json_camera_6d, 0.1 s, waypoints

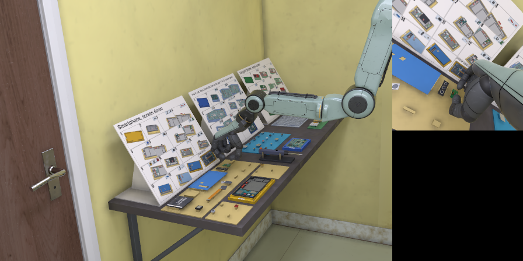R 119 112 1727, 8 96 28, -84 -8 53, 8, tips 22 36 129, 24 73 130, 8 53 89, -13 49 79. Base. Camera 649, -9 -95 -29
{"arm": {"position": [0.119, 0.112, 1.727], "rotation": [-0.529, 0.282, -0.800, -0.844, -0.081, 0.530], "gripper": 0.008, "thumb": [0.022, 0.036, 0.129], "index": [0.024, 0.073, 0.130], "middle": [0.008, 0.053, 0.089], "ring": [-0.013, 0.049, 0.079]}, "base": [0.000, 0.000, 0.000]}

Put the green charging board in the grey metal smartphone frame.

{"arm": {"position": [0.117, 0.113, 1.740], "rotation": [-0.534, 0.286, -0.796, -0.842, -0.091, 0.532], "gripper": 0.004, "thumb": [0.022, 0.039, 0.129], "index": [0.024, 0.072, 0.131], "middle": [0.008, 0.053, 0.089], "ring": [-0.013, 0.049, 0.079]}, "base": [0.000, 0.000, 0.000]}
